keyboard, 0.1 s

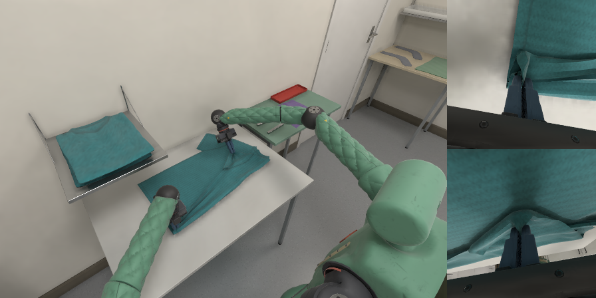R 50 951 1033, 38 79 -48, 79 -1 61, 3. L -209 955 559, 0 100 0, 79 0 61, 3. Base. Camera 990, 0 67 74, 100 0 0

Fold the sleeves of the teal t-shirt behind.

R> d6 r10 s8 i1 j1 x2 L> d1 r2 x3
